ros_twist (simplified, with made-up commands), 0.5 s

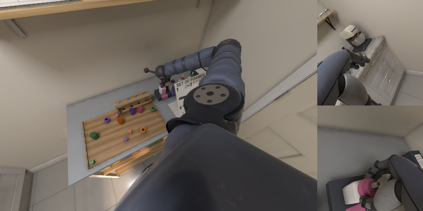R 421 -562 126, 1 1 -100, 31 -95 -1, 33, tips 15 24 124, 24 72 125, 6 72 125, -10 40 60, -21 40 55. L 429 420 386, 32 11 -94, -88 -32 -34, 96, tips 15 12 123, 21 -106 124, 4 -106 125, -13 -107 122, -28 -104 102. Base. Head -54 55. Camera 93 -58 702, 34 -46 -82, -81 -59 0

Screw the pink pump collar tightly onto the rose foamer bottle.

right_twist: {linear: {x: 0.000, y: -0.001, z: -0.001}, angular: {x: 0.00, y: 0.01, z: -1.87}}
right_gripper: {position: 0.019}
right_thumb: {thumb_x: 0.000, thumb_y: -0.015, thumb_z: 0.007}
right_index: {index_x: 0.001, index_y: 0.008, index_z: 0.002}
right_middle: {middle_x: 0.001, middle_y: 0.008, middle_z: 0.003}
right_ring: {ring_x: -0.001, ring_y: 0.003, ring_z: -0.004}
right_little: {little_x: -0.001, little_y: 0.001, little_z: -0.006}
left_twist: {linear: {x: 0.000, y: 0.000, z: 0.000}, angular: {x: 0.00, y: 0.00, z: 0.00}}
left_gripper: {position: 0.096}
left_thumb: {thumb_x: 0.000, thumb_y: 0.000, thumb_z: 0.000}
left_index: {index_x: 0.000, index_y: 0.000, index_z: 0.000}
left_middle: {middle_x: 0.000, middle_y: 0.000, middle_z: 0.000}
left_ring: {ring_x: 0.000, ring_y: 0.000, ring_z: 0.000}
left_little: {little_x: 0.000, little_y: 0.000, little_z: 0.000}
cmd_vel: {linear: {x: 0.000, y: 0.000}, angular: {z: 0.000}}
head: {pan: 0.00, tilt: 0.00}
